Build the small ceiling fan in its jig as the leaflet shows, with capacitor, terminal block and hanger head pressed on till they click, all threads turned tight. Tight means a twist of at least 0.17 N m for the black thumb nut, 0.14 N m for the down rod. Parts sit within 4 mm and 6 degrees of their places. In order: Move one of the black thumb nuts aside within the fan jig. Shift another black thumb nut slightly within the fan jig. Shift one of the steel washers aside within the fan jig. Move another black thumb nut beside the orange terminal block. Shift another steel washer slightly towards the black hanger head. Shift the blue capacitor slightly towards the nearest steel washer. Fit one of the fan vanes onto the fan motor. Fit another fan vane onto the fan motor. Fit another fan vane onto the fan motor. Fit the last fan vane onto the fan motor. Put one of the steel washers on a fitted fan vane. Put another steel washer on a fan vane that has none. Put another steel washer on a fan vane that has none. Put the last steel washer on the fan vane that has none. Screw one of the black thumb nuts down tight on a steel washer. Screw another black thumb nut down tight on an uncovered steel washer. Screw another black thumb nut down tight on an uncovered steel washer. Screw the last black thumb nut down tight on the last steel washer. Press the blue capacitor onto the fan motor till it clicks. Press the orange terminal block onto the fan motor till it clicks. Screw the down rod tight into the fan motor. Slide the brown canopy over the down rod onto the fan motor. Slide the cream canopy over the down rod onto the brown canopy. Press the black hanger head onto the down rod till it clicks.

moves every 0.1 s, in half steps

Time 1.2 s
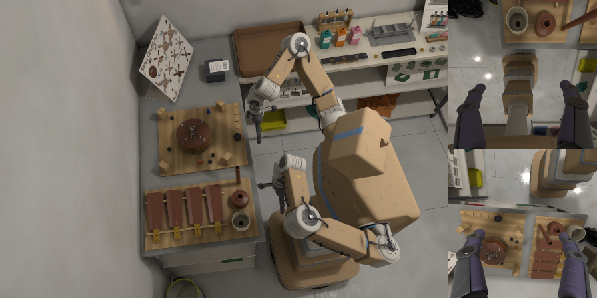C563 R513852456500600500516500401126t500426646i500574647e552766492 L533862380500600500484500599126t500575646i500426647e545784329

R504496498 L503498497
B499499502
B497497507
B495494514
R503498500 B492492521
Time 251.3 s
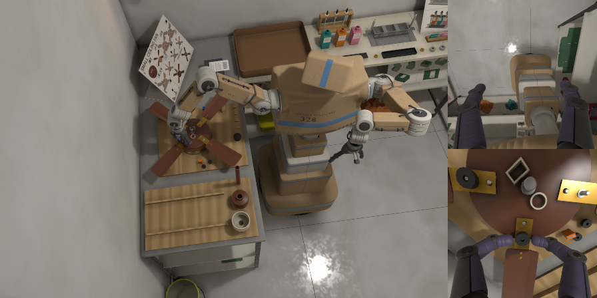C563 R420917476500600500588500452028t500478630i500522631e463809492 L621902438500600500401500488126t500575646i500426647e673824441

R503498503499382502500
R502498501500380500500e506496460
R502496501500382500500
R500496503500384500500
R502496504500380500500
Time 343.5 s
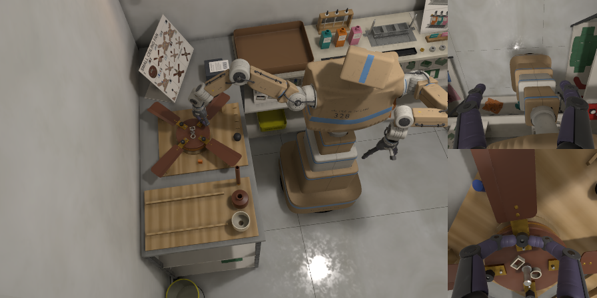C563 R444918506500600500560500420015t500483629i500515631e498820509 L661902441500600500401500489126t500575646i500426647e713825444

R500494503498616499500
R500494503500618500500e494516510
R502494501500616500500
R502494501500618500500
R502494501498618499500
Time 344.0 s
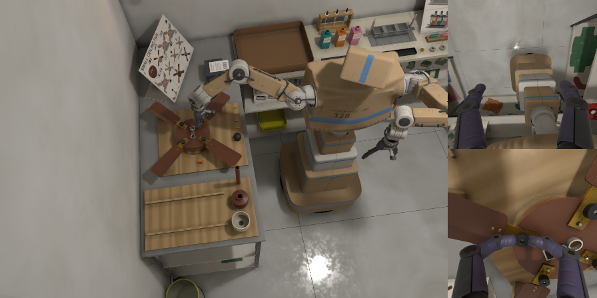C563 R444918506500600500456500410015t500483629i500515631e497824514 L661902441500600500401500489126t500575646i500426647e713824444

R502494501497618500500
R502494501499618502500
R503494503500614500500i500476484
R503494503500584500500
R503494503500554500500
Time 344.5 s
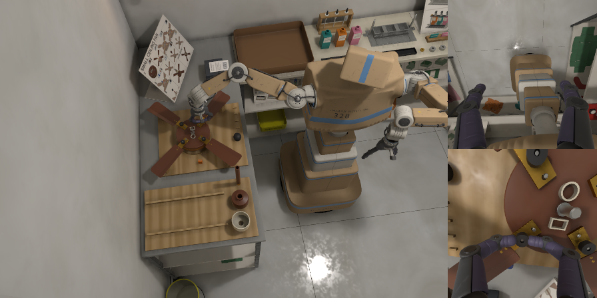C563 R444918506500600500402500482015t500483630i500515631e496831518 L661902441500600500401500489126t500575646i500426647e713824444

R503494503499526502500
hold
hold
Rt500511494i500481488
R503492503500496500500t500504498i500493497
R503492503500488500500t500499500i500501500
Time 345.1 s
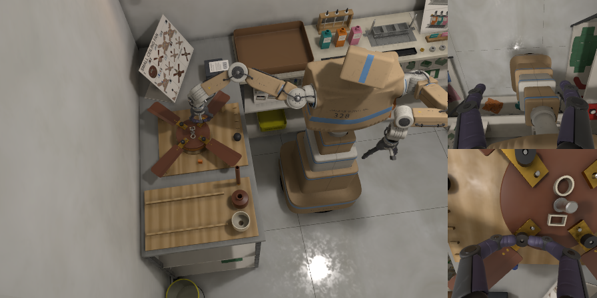C563 R444918506500600500401500488016t500483630i500515631e496831518 L661902441500600500401500489126t500575646i500426647e713824444

R503490503500474500500t500497500i500503500
R503492503500452500500t500495500i500504499
R502496501500428500500t500494500i500506499
R502498501499406502500t500497500i500504499
R502498501499390502500
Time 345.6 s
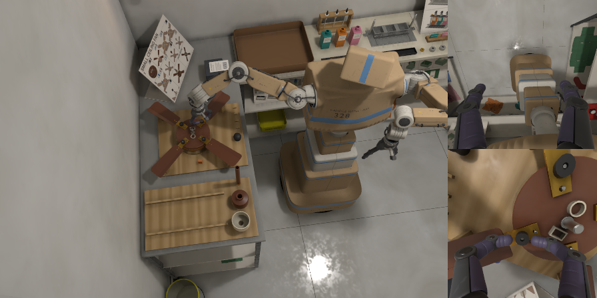C563 R444918506500600500420500440029t500476630i500522631e496828516 L661902441500600500401500489126t500575646i500426647e713824444

R502496501500382500500t500501500
R503496503500382500500
R503498503500384500500
R502496501499384502500
R502496501499382502500e502480473
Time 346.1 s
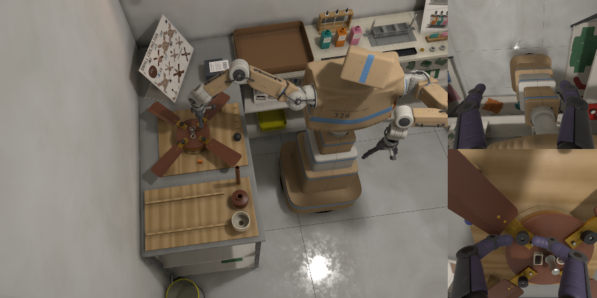C563 R444917506500600500518500402028t500477630i500522630e498822512 L661902441500600500401500489126t500575646i500426647e713824444

R503496503500382500500
R503496503500384500500
R502498501499382502500
R502498501499382502500
R503496503500384500500
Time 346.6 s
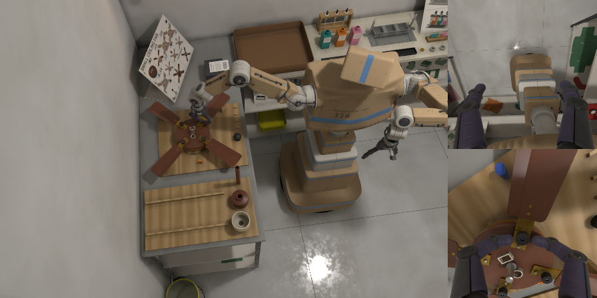C563 R444917506500600500596500471028t500477630i500522630e498818505 L661902441500600500401500489126t500575646i500426647e713824444

R503496503500382500500
R502496501499382502500
R502496501499384502500
R502498504500384500500
R502498504500384500500
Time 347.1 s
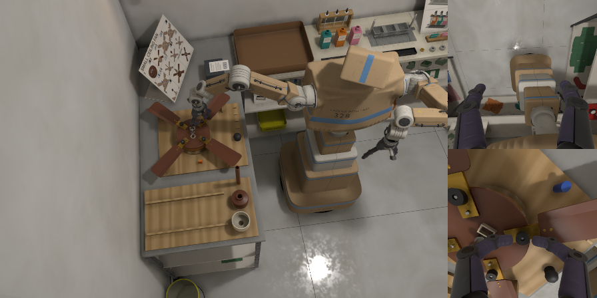C563 R444917506500600500569500572028t500477630i500522630e498818498 L661902441500600500401500489126t500575646i500426647e713824444

R502496501499382502500
R502496501499382502500
R503498503500382500500
R502498501500382500500
R500496503498382499500
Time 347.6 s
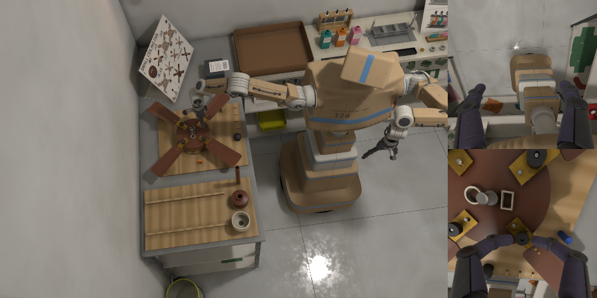C563 R444917506500600500467499594028t500477630i500522630e496820492 L661902441500600500401500489126t500575646i500426647e713824444

R502496504498382499500
R503498503500384500500
R502498501499382502500
R502498501498388499500
R503500503498410499500
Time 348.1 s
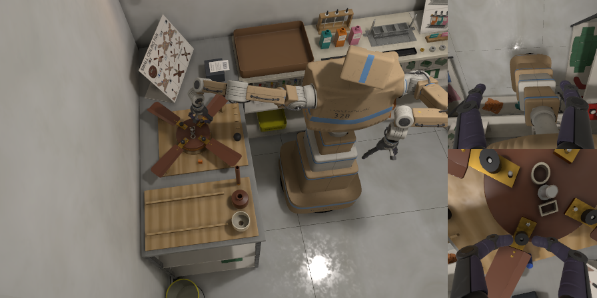C563 R443917506500600500401500516028t500477630i500522630e494826488 L661902441500600500401500489126t500575646i500426647e713824444

R503502503500440500500
R503500503499472502500
hold
R503496500500500500500
R502496501
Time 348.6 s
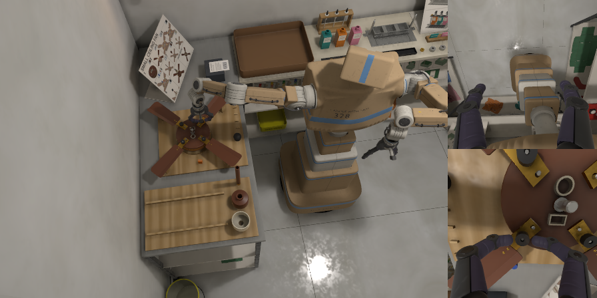C563 R444918506500600500401500488028t500477630i500522630e493828487 L661902441500600500401500489126t500575646i500426647e713824444

Rt500505500i500495500
R503498503500504500500
R502498501500508500500i500495500
R502496501500516500500t500502500i500495500
R502496501500526500500t500497500i500495500
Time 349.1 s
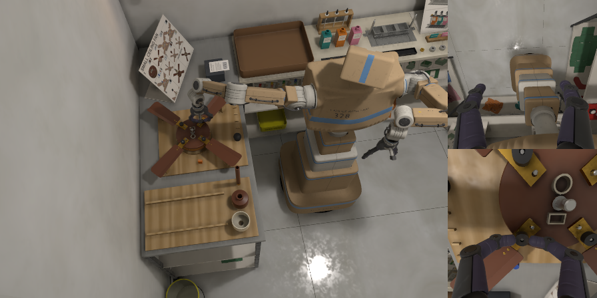C563 R444918506500600500400500494019t500482630i500517631e493828487 L661902441500600500401500489126t500575646i500426647e713824444

R503498503500548500500t500501499i500496498
R503498503500572500500t500508495i500487492
R503498503499596502500t500514492i500481487
R503496503499610502500t500514492i500479486
R503496503500616500500
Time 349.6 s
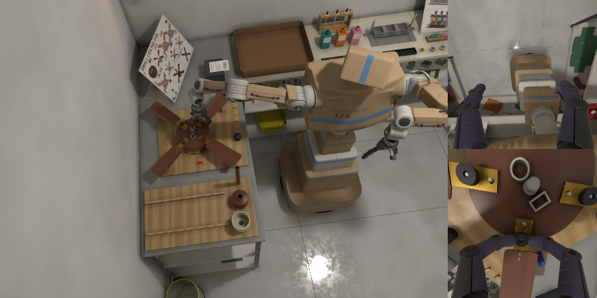C563 R444918506500600500421500561017t500482629i500516630e495824490 L661902441500600500401500489126t500575646i500426647e713824444

R502496501500620500500t500515492i500477486
R502496501500620500500
R502496501500616500500i500476485
R502496501500616500500
R502496501500620500500
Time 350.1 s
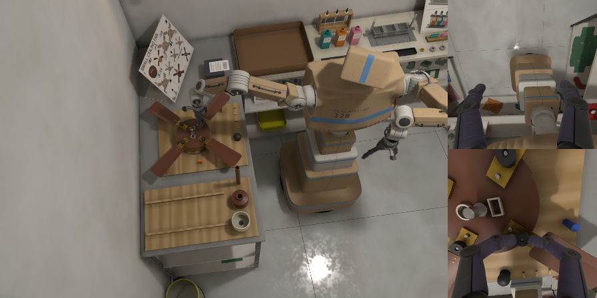C563 R444918506500600500519500598016t500483630i500516630e497820496 L661902441500600500401500489126t500575646i500426647e713824444

R502496501502616501500
R502496501502616501500
R502496501500616500500
R502496501500618500500
R500496503500618500500
